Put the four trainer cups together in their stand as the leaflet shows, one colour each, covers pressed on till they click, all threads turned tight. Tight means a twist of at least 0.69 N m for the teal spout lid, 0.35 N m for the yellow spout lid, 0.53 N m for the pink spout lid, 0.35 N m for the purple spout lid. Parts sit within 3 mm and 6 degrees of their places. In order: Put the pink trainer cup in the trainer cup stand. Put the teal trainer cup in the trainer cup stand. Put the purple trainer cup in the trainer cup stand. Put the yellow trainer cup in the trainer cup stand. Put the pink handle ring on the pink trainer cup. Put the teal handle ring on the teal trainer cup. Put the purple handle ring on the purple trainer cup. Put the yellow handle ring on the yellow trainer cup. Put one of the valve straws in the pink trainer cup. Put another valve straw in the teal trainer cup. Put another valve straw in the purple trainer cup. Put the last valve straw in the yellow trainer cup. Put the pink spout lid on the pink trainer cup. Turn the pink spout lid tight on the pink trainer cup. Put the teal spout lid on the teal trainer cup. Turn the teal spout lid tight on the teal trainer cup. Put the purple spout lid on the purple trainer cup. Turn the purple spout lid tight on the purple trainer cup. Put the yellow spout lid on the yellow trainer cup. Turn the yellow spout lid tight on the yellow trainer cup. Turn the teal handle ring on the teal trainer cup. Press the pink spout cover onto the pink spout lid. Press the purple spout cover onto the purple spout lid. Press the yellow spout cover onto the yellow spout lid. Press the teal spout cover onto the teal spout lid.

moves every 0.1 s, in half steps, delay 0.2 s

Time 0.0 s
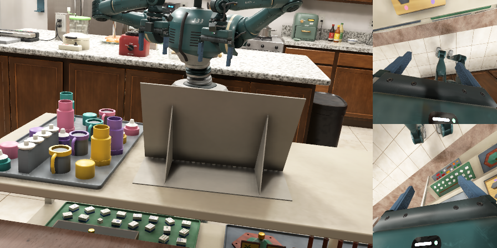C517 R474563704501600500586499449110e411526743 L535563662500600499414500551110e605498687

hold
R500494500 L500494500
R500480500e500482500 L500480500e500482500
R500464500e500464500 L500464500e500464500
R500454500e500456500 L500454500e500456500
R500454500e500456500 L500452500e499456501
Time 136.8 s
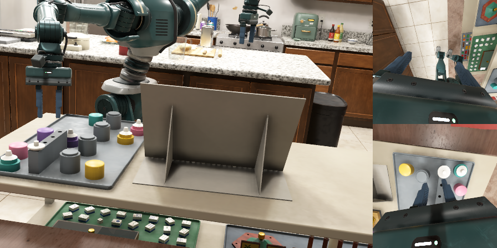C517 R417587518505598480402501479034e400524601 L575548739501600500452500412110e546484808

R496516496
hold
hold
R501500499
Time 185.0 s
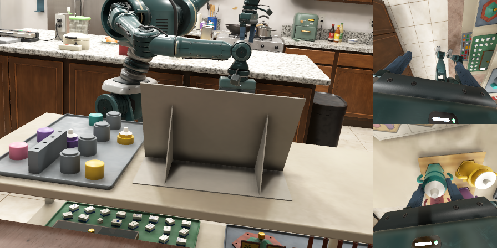C517 R549594582500600501400500499053e475541595 L575548739501600500452500412110e547484808

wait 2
R500502500500512500500
R500504500500532500500
R500506500499554501500
R501506499499576501500
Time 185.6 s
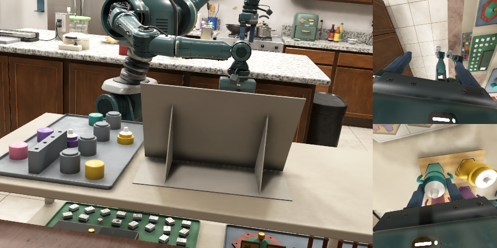C517 R549594582500600501401500511053e475541595 L575548739501600500452500412110e547484808

R499508499500588500500
R499508499500590500500
R499506499500592500500
R499506499499592501500
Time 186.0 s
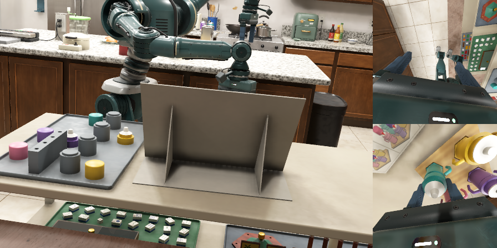C517 R549594582501600501425500566053e475542595 L575548739501600500452500412110e547484808

R499506499499582501500
R497506500500566500500
R497506500501544501500
R497506500501520501500
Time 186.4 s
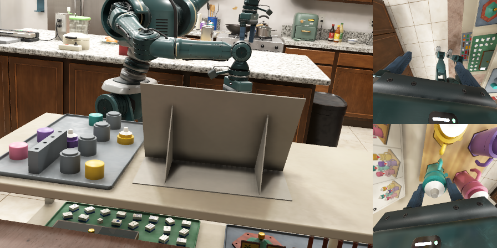C517 R549595582501600500477500597053e475543595 L575548739501600500452500412110e547484808

hold
hold
R500500500500500500500
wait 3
R500500500500500500511
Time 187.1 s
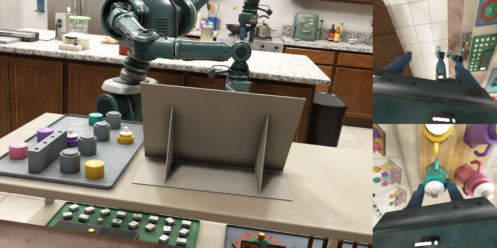C517 R549595582501600500485500599053e475543595 L575548739501600500452500412110e547484808

hold
hold
hold
R500500500500498500500
R499502501500480503500
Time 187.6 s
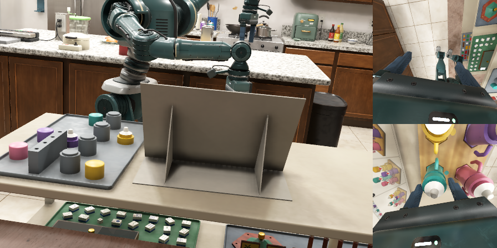C517 R549595582501600500485500599064e475543596 L575548739501600500452500412110e547484808

R497506500500456503500
R499504499500428500500
R499502499500406500500
R500500500500396500500
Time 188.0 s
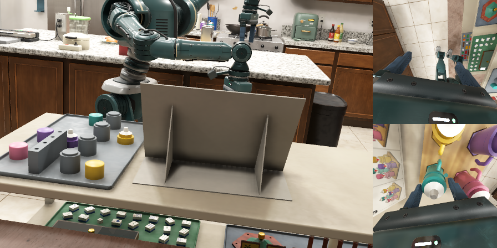C517 R549595582500600500454500589064e475543595 L575548739501600500452500412110e547484808

R500500500500394500500
R500500500500394500500
R500500500500394500500
R500500500500394500500
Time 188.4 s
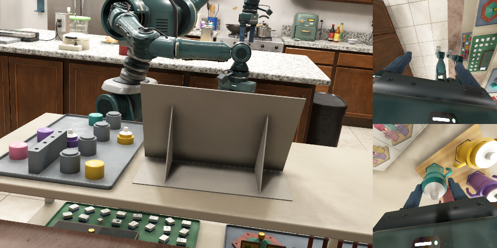C517 R549595582500600500404500528064e475542595 L575548739501600500452500412110e547484808

R500500500501394501500
R501500501501394501500
R501500501500394500500
R500500500500394500500
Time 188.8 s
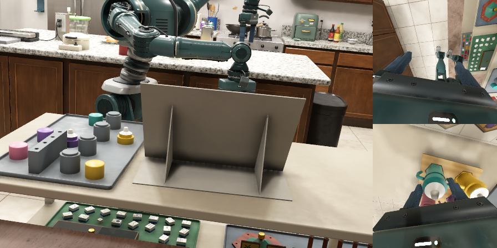C517 R549595582500600501414500450064e475541595 L575548739501600500452500412110e547484808

R499500499500394500500
R500500500500394500500
R500500500500394500500
R500500500501394499500
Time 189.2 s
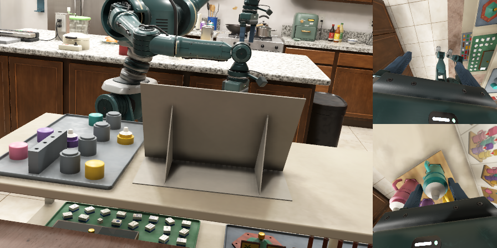C517 R549595582500600500478500403064e475540595 L575548739501600500452500412110e547484808

R500500500501394501500
R500500500501394501500
R500500500500394500500
R500500500500394500500
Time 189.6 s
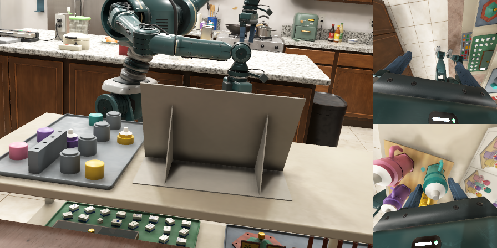C517 R549595582500600501556501417064e475539595 L575548739501600500452500412110e547484808

R500500500500394500500
R500500500500394500500
R500500500500394500500
R500500500501394501500
